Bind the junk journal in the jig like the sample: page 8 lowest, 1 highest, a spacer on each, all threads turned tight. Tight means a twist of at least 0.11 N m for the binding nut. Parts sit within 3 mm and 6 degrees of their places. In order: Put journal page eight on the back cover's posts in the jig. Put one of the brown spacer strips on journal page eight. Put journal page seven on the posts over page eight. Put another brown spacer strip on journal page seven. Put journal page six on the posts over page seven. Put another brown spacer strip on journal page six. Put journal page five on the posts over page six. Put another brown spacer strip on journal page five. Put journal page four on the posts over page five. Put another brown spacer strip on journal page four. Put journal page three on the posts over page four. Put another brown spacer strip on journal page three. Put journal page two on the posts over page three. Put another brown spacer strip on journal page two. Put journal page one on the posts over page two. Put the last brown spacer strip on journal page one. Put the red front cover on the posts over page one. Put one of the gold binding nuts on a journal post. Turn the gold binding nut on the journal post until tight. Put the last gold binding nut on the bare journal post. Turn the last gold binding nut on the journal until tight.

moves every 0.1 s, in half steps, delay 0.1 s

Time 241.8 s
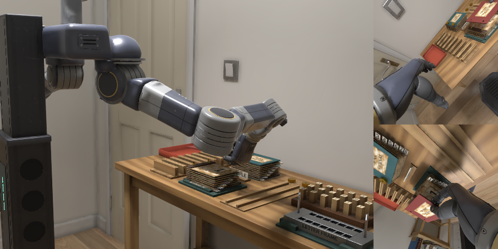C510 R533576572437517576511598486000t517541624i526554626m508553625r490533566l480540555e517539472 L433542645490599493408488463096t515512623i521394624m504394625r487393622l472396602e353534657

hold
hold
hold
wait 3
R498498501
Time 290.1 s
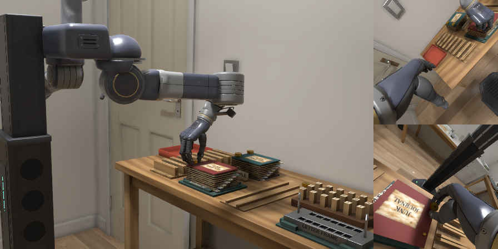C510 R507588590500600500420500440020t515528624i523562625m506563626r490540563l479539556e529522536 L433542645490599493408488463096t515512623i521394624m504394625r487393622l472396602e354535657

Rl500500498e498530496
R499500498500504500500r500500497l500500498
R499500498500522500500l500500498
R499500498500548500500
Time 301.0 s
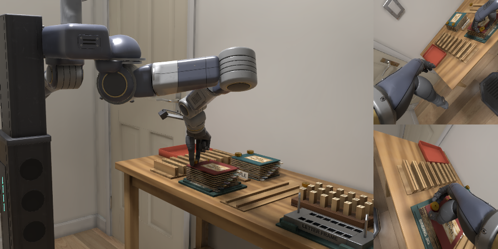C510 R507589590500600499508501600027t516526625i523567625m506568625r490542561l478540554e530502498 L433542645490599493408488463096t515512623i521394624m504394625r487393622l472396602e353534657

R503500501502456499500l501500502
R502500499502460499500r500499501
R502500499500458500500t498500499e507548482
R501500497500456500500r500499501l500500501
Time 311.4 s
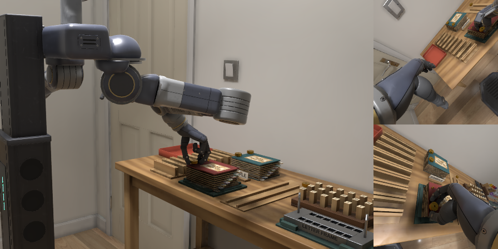C510 R508589590501600501596499529026t510526624i530564625m507569625r490541560l479540554e531532521 L433542645490599493408488463096t515512623i521394624m504394625r487393622l472396602e353534657

Rt497505500i501495500m504498500r500500501l500500501
Rt503513498i496492498m501492498r500500501
Rt507520496i493489497m499488497l500500501
Rt511518496i494492498m498488497r500500501
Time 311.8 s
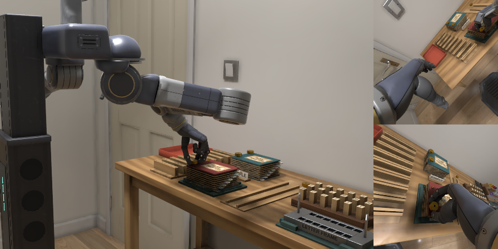C510 R507589590501600501596499529016t508531624i531559625m511565624r490541561l478540555e531532521 L433542645490599493408488463096t515512623i521394624m504394625r487393622l472396602e353534657

Rt511516496
Ri494493497m497490496
R499500498t511517495m496490496
Rt511518494i494493497m495489496
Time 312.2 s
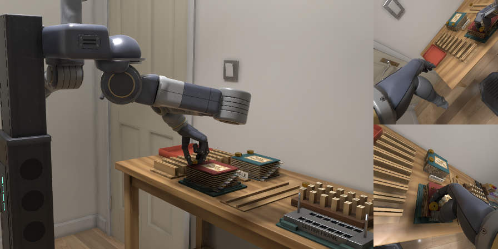C510 R508589590501600501596499529016t509531624i527560625m511564625r490541562l478540556e531532521 L433542645490599493408488463096t515512623i521394624m504394625r487393622l472396602e353534657

Ri494493497m495489497
Rt512518494i494493497m495488497
Rt512519494i495492497m496487496r500500501
Ri496491497m498487496
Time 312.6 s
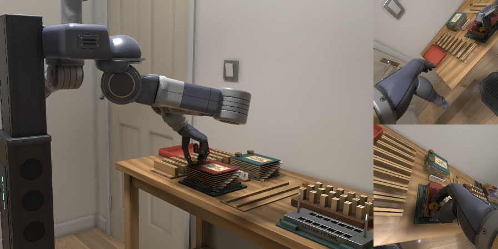C510 R508589590501600501596499529016t510531624i523564625m505562625r490541562l478540556e531532521 L433542645490599493408488463096t515512623i521394624m504394625r487393622l472396602e353534657

Rt508516495m500492497
Rt509509498i498495498m499496499
Rt511499500i499502499m496501500
Rt512495500i499505499m496504500
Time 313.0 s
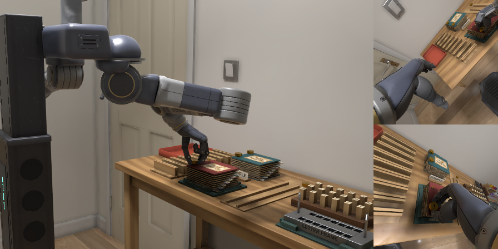C510 R508589590501600501596499529016t510531624i520566625m502558625r490541563l478540556e531532521 L433542645490599493408488463096t515512623i521394624m504394625r487393622l472396602e353534657

Rt509495500i501503500
Rt502496500i503501500m501505500l500500501
Rt496498500i505499500m503505500
Rt495499500i505498500m504504500
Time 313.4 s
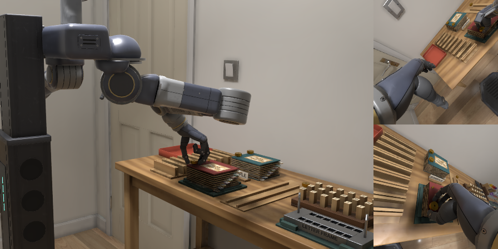C510 R508589590501600501596499529027t519525624i523569625m500564625r490541563l478540557e531532521 L433542645490599493408488463096t515512623i521394624m504394625r487393622l472396602e353534657

Rt501500500i499500500m499499500
Rt499499500i498501500m502502500r500500502l500499501
Rt498499500i499501500m503504500l500500502
Rt497498500i501502500m504505500
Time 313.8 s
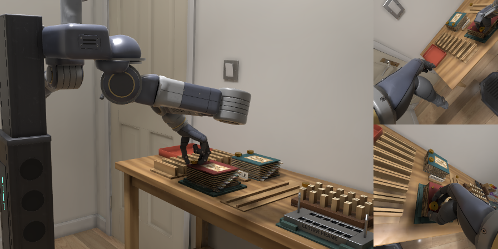C510 R508589590501600501596499529029t516525624i523569625m503567625r490541564l478540558e531532521 L433542645490599493408488463096t515512623i521394624m504394625r487393622l472396602e353534657

R499492498t499497500i501503500m503504500r500499501l501500501
R497480499
R497466499498500501500r500499501
R499458498l500499501
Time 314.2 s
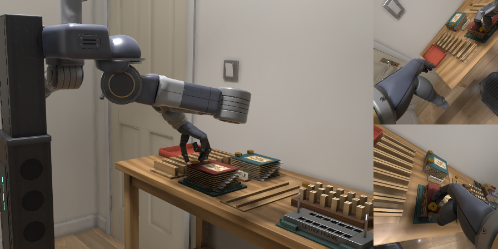C510 R507586590500600500596499529035t515522624i524572625m506571625r490540565l479540559e531532522 L433542645490599493408488463096t515512623i521394624m504394625r487393622l472396602e353534657

R518466497500496500500
R539484494500492500500e508480457
R572496491501484502500e506478426
R604500489501476502500e501478400
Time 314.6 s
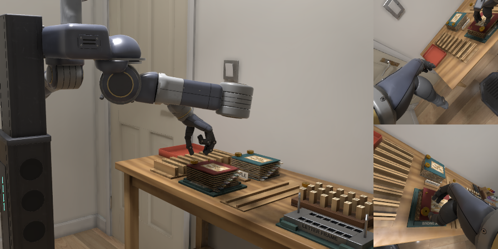C510 R516580590500600500594500535035t515522624i524572625m506571625r490540566l478539560e532526513 L433542645490599493408488463096t515512623i521394624m504394625r487393622l472396602e353534657

R622500485502472499500e492482399
R626500486502472499500e488486414
R626498486502472499500e486488432
R627498487502470499500
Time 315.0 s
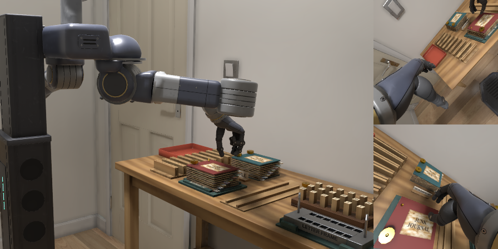C510 R540580588499600500585501552035t515522624i524572625m506571625r490540566l478539560e531523497 L433542645490599493408488463096t515512623i521394624m504394625r487393622l472396602e353534657

R627498487501470497500
R627498487501472497500
R627498487502472499500
R625500488502470499500
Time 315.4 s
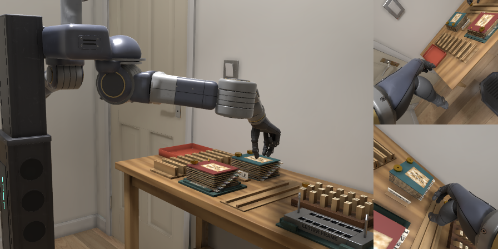C510 R568580585500600500572500569035t515522624i524572625m506571625r490540566l478539560e529523490 L433542645490599493408488463096t515512623i521394624m504394625r487393622l472396602e353534657

R617506490502472499500e509520542
R606514490500476500500
R592526492501478497500
R571556494501482497500
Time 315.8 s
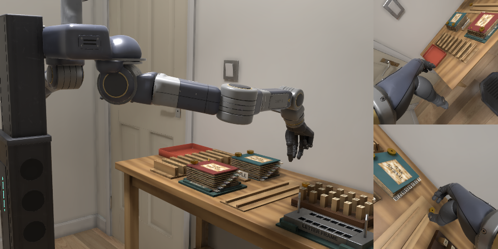C510 R594582583499600500557500582035t515522624i524572625m506571625r490540566l478539560e531527499 L433542645490599493408488463096t515512623i521394624m504394625r487393622l472396602e353534657

R548572495499488498500
R521560498
R504534498
R497512499
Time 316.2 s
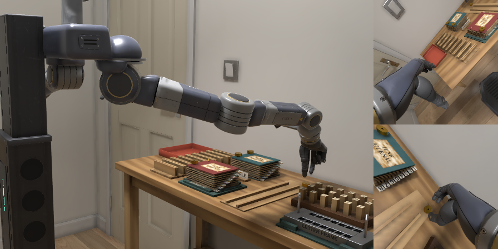C510 R603596582500600500550500586035t515522624i524572625m506571625r490540566l478539560e530536512 L433542645490599493408488463096t515512623i521394624m504394625r487393622l472396602e353534657

hold
R497500499
R497500499
hold
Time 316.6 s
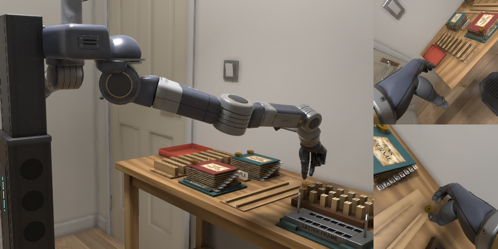C510 R603596582500600500551500586035t515522624i524572625m506571625r490540566l478539560e530536513 L433542645490599493408488463096t515512623i521394624m504394625r487393622l472396602e353534657

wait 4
R497498499
hold
R497498497
hold
R497498499
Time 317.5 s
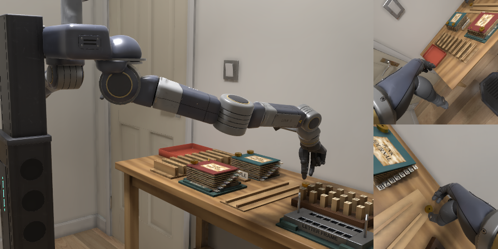C510 R603596582500600500551500586035t515522624i524572625m506571625r490540566l478539560e530536512 L433542645490599493408488463096t515512623i521394624m504394625r487393622l472396602e353534657

R497500499
R497502499
R497512499
R497520497
R498524496
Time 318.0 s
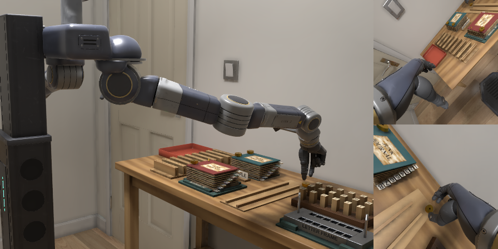C510 R603597582500600500551500586035t515522624i524572625m506571625r490540566l478539560e530537512 L433542645490599493408488463096t515512623i521394624m504394625r487393622l472396602e353534657

R498526496
R497520497
R498510496
R499502498
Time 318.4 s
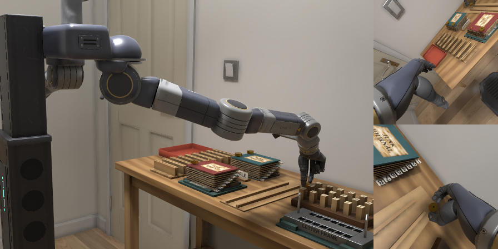C510 R602603582500600500551500586035t515522624i524572625m506571625r490540566l478539560e529540514 L433542645490599493408488463096t515512623i521394624m504394625r487393622l472396602e353534657

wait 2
Rt500501500i500499500m500499500
R497498499t500504500i500496500m500496500
hold
Ri500496500m500496500
